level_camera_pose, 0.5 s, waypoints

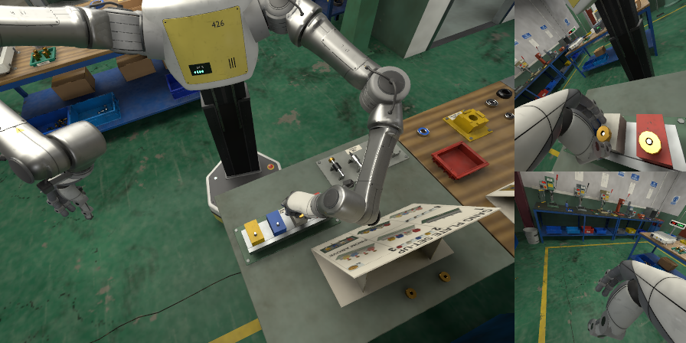R -500 543 257, -6 93 -37, -95 7 32, 51, tips 13 17 134, 26 84 135, 7 84 136, -11 43 71. L 74 768 334, 2 100 1, 87 -1 -50, 33, tips 15 -26 134, 26 -75 135, 7 -75 135, -11 -44 72. Base. Camera 880, -7 84 54, 100 9 0
R375636314494593463405507532051t500500500i500500500m500500500r500500500 L519692334502600501587499450033t500500500i500500500m500500500r500500500 B500500500

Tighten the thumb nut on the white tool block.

R375636314494593463405507532050i500501500r500500499 L519693334500600500599500488024t501496500i500504500m500506500
